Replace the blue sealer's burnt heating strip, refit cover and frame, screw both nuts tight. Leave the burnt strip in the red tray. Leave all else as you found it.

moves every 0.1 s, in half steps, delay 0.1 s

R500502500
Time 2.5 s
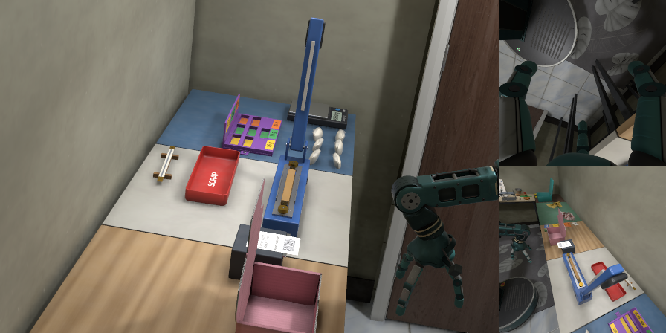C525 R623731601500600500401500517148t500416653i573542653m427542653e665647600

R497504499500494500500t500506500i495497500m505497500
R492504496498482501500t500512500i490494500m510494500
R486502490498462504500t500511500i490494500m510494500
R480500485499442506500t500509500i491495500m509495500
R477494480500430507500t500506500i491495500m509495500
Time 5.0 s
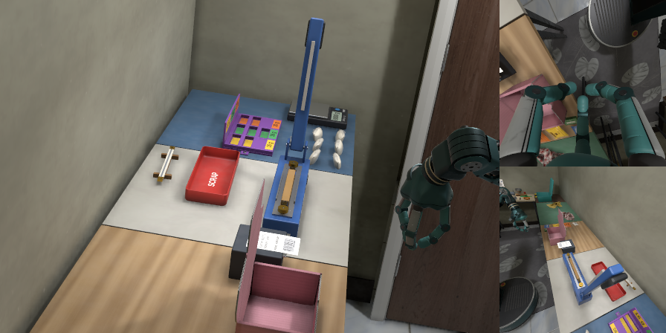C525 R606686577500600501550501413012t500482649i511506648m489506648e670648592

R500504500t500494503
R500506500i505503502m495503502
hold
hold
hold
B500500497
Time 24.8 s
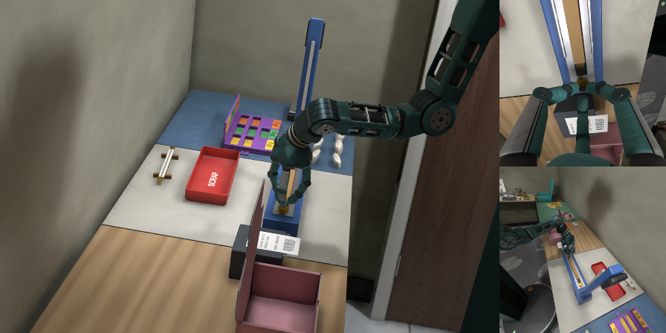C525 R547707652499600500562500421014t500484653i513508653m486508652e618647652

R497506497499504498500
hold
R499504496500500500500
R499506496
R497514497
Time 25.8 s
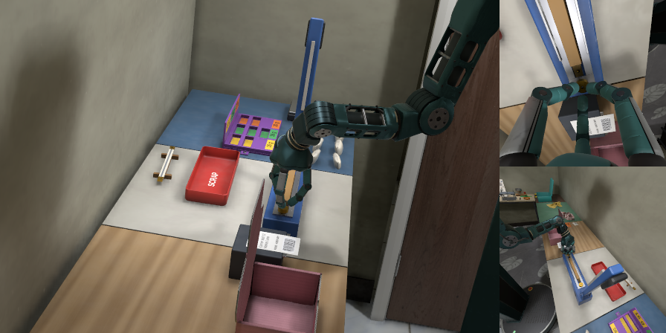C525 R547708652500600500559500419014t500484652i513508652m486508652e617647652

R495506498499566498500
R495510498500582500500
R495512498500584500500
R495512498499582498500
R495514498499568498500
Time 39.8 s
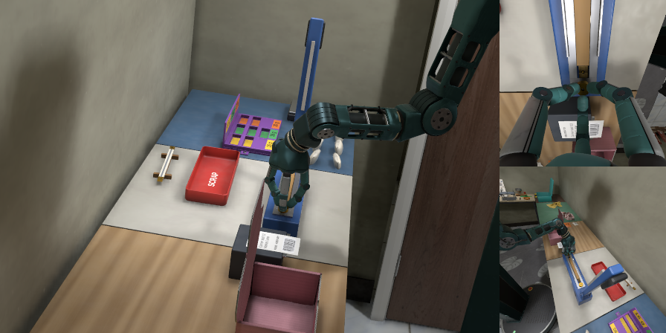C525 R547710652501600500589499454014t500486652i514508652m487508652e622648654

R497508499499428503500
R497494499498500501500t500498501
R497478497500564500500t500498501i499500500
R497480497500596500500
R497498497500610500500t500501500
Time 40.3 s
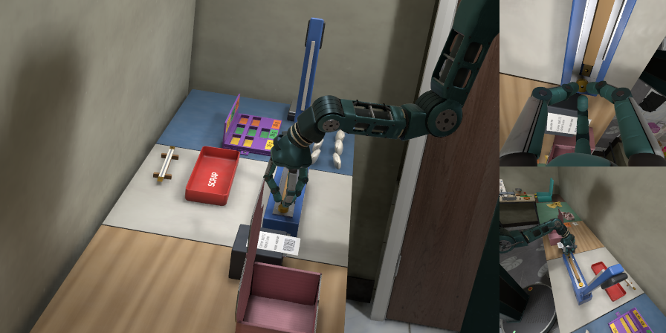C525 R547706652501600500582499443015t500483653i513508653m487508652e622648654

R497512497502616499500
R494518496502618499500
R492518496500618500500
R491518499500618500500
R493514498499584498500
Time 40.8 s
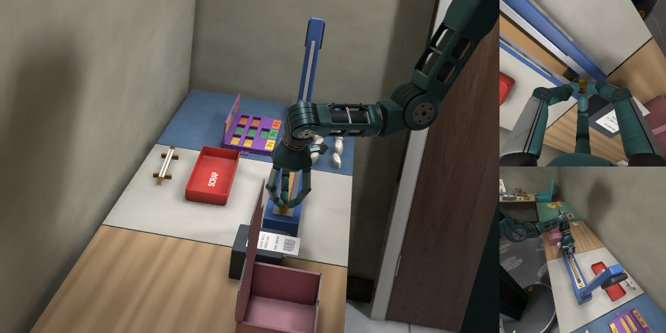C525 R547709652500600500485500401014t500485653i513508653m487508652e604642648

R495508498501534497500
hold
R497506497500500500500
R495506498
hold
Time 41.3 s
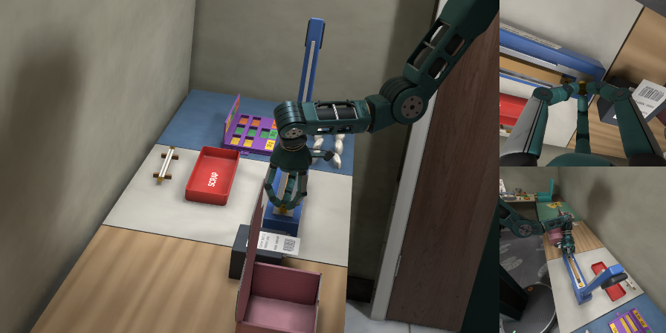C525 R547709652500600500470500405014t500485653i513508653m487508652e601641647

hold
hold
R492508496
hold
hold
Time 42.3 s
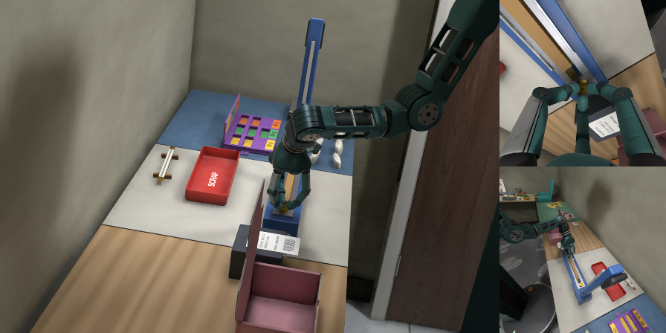C525 R547710651500600500548500412014t500485652i514508652m487508652e614646650

R498520501499382498500
R498518501500392500500t500499501
R498516501499404503500
R496506501499444503500t500498501
R496490499500516500500t500498501
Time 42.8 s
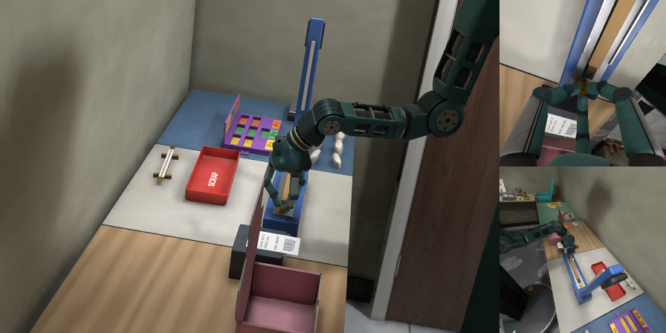C525 R547709652500600500598500481014t500485652i513508652m487508652e625648655

R495478498500572500500
R496486495500600500500t500501500
R499504496500614500500t500501500
R497514497500618500500
R495516498499618498500
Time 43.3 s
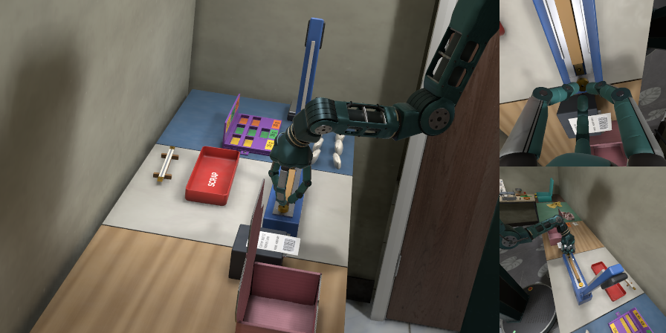C525 R547707652500600500545500411014t500485653i513507652m487508652e615646651

R492518496499618498500
R492520496499608498500
R494526496499528498500
R495532498500436500500
R499526498500392500500
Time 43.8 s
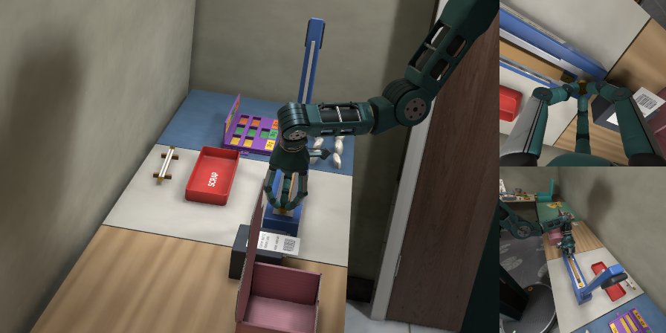C525 R546710652500600499503499400014t500485652i514508652m487508652e606643648

R499522498500380500500i500500501
R497520499502378499500
R497520499500380500500
R497518499500388500500t500499501
R497516499501400502500t500498501
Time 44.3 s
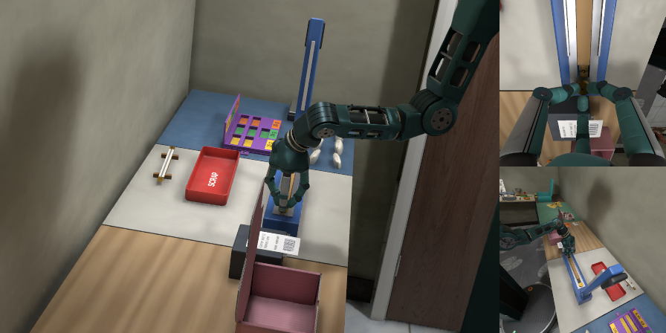C525 R547710651502600500590499456014t500486652i514508652m487508652e622648654

R497508499499434503500
R496492499499506503500
R496478499500568500500t500498501i500500501
R495482498500598500500t500499500
R497500497500612500500t500501500
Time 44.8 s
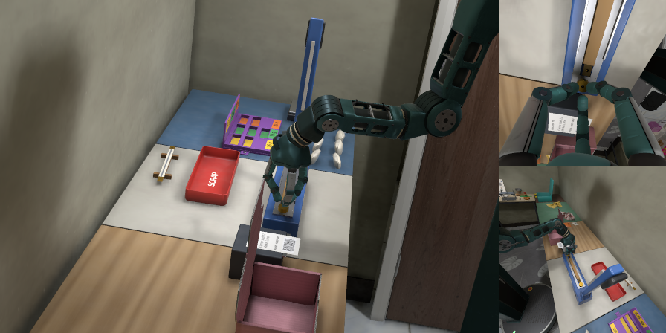C525 R547706652501600499581499441015t500483653i514508653m487508652e621648653

R497512497502618499500i500500499
R494516496502618499500
R492518496500618500500
R492518496500612500500
R495524498499538498500
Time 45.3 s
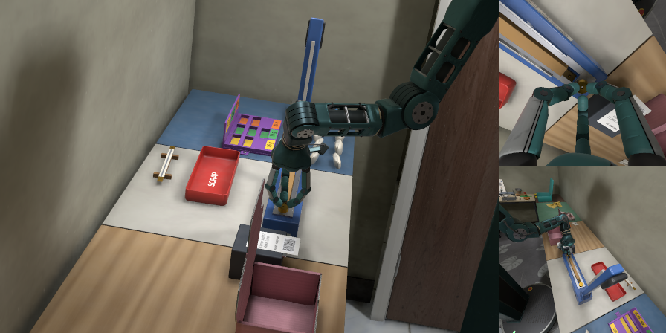C525 R547709652500600500484500401014t500485653i514508652m487508652e604642648

R495532498499444498500
R499526496500394500500
R501522496500380500500t500498501
R499520498499378498500t500498501
R497520497499380498500t500497501i500500501
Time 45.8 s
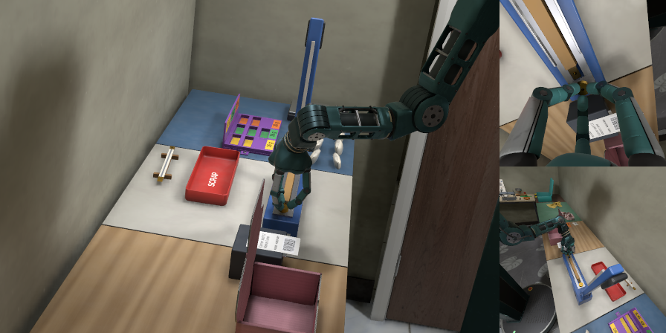C525 R547710652501600500562499422013t500486651i514508652m487508652e616646651

R499518498501388502500
R499516498499398503500t500496502m500500501
R497508499499428503500
R495494498501500502500i499500502
R495478498500564500500t500497502
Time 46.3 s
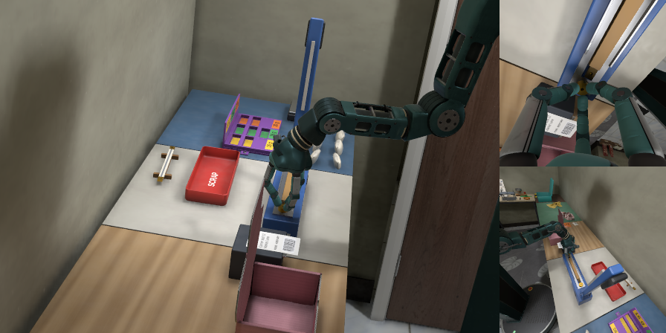C525 R547709652501600500597499475015t500483653i514508653m487508653e625648655

R495482498500596500500t500500501i499500500
R497500497500610500500t500501500i500500499
R497512497500618500500t500502499
R494514496500620500500
R492516496501618497500
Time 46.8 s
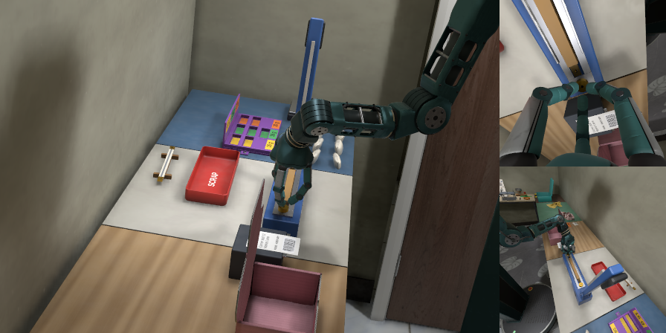C525 R547707652500600499529500404014t500484653i513508653m487508653e612645650

R492518496501616497500
R493514498500582500500
R495508498500534500500
hold
hold
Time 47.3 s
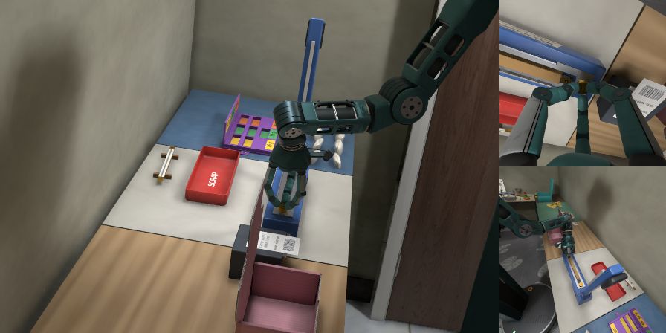C525 R547709652500600500470500405014t500484653i513508653m487508653e601641647

R495508498500500500500
R493508498
R493512498500486500500
R495524498500440500500
R499530496500400500500
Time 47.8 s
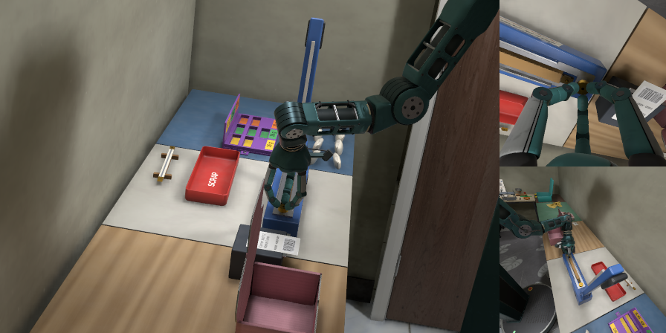C525 R546710652500600500489500401014t500484653i513508652m487508653e604642648

R499524498500384500500
R497520499500382500500
R498520501502380499500m500500499
R498520501500384500500
R498518501500394500500
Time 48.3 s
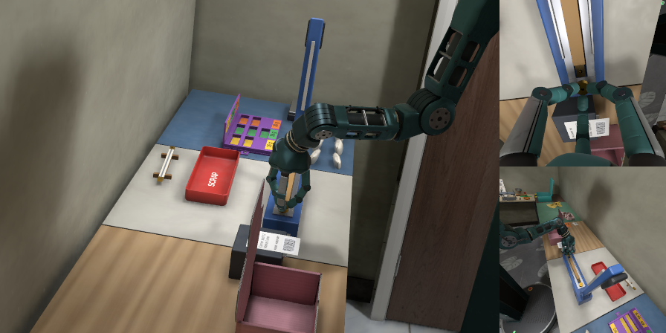C525 R547710651501600500583499444014t500485652i514508652m487508652e621648653

R498514501501404502500i500500502
R496502499501456502500
R496488499498532501500
R495478498497580499500
R497488497500604500500i499500499
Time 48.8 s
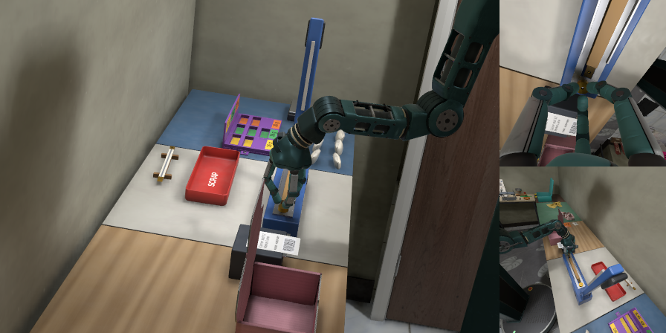C525 R547706652501600500588499453015t500484653i514508654m487508652e623648654

R499506496502614499500
R496516495502618499500
R494518496499618498500
R492518496499618498500
R493520498500596500500
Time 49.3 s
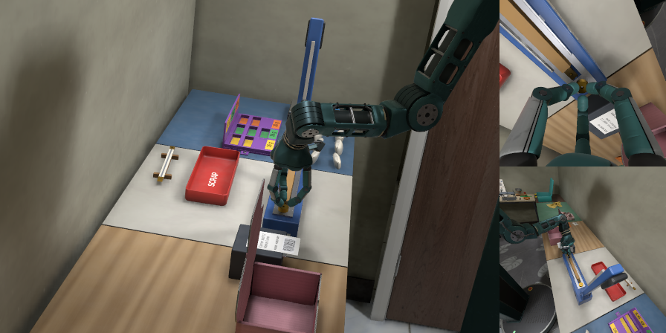C525 R547708652500600500498500400014t500484653i513508653m487508652e606643648

R495526498500510500500
R497530497499424498500
R497524499500388500500
R497520499500380500500
R497520499502378499500m500500501
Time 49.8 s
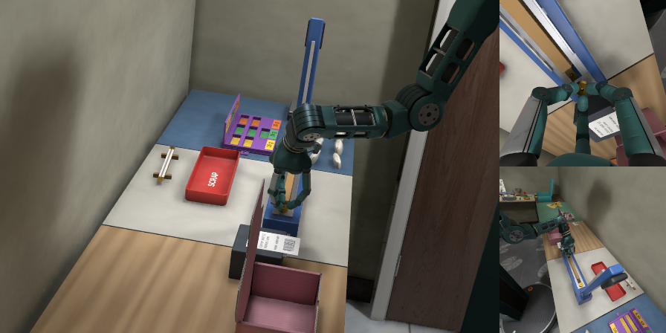C525 R547710651501600499549499413014t500484652i513507651m487508652e614646650

R497520499501380502500i501501502
R497516499499390503500
R497514499501402502500
R496504499501448502500
R496488499501522502500
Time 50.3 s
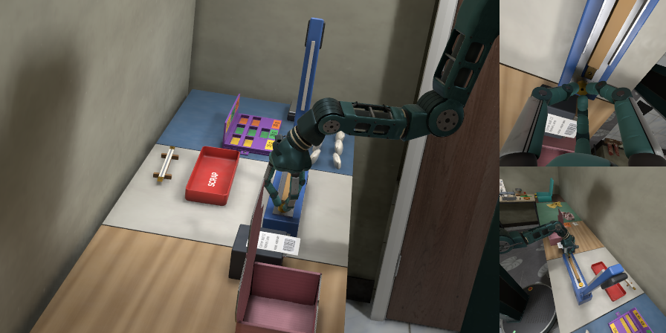C525 R547709652501600500598499480014t500484653i513508653m486508653e625648655

R495478498500576500500t500501500
R494486496500602500500
R497504497500614500500i500500499
R497514497500618500500
R494516496502618499500t500499500
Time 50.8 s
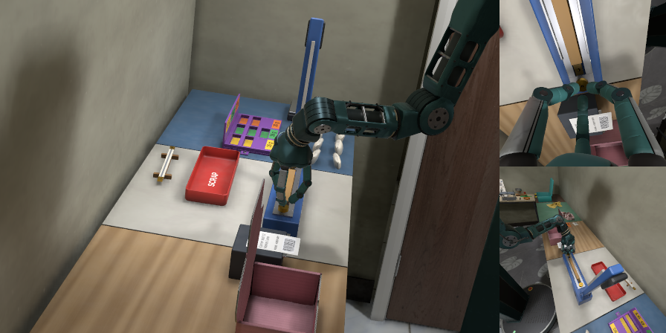C525 R547707652500600499543499410014t500485653i514508653m486508653e614646651

R492518496502618499500
R492520496500602500500
R495526498500518500500
R495532498500430500500
R499524498500388500500
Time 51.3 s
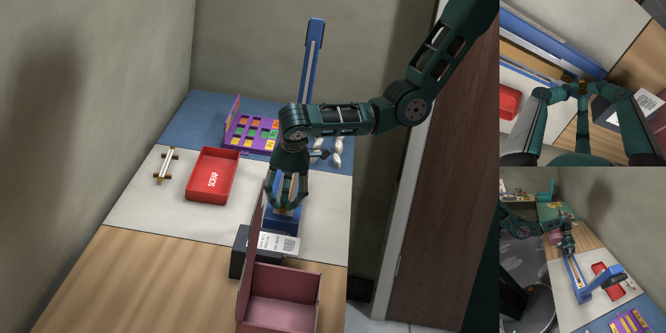C525 R546710651500600500505500400015t500485652i514508651m487508653e606643648

R499520498500380500500i499499501
R498520501502378499500
R496518501502380499500i499500502
R497516499500390500500t500500501m500500499
R498514501499402503500t500500501
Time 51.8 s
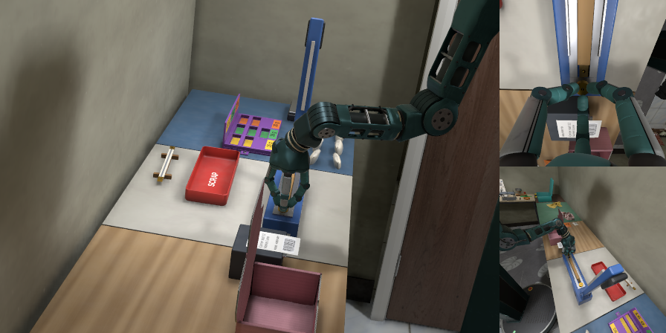C525 R547710651502600500590499457015t500484652i514508652m486508653e622648654

R496506501499442503500
R494490500501514502500
R493478498500570500500
R496484495500600500500
R499502496500614500500i500500499
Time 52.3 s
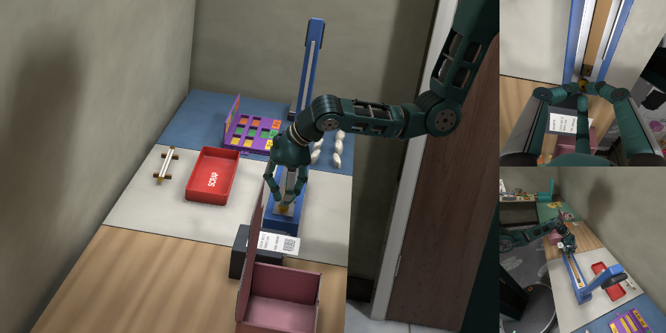C525 R547706652501600500579499439014t500484653i513508653m487508652e621648653

R497514497500618500500
R493518498502618499500
R492518496502618499500
R492516496500612500500
R493512498499572498500
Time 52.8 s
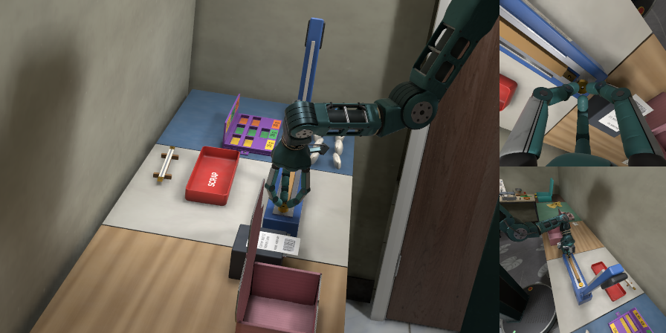C525 R547708652500600500482500402014t500484653i513508652m487508652e603642648

R495508498501528497500
hold
hold
hold
hold
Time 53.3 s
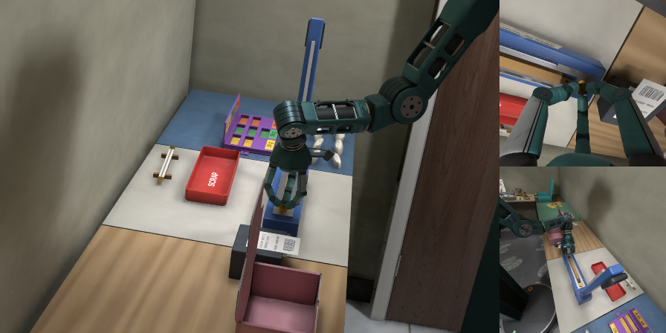C525 R547709652500600500470501405014t500484653i513508652m487508652e600640647

R495522498498452501500
R495532498498404501500
R500526500500388500500
R500520500500386500500i500500501
R498518501500384500500
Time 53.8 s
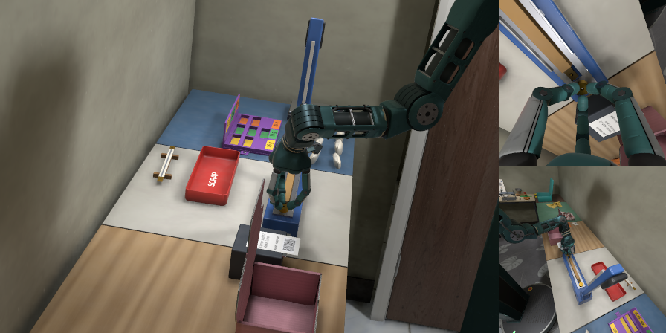C525 R547709651500600499545499410014t500485652i513508652m487508652e613645650

R498514501500392500500
R498504501501432502500t500499500i500500501
R498494501
R497494497
hold
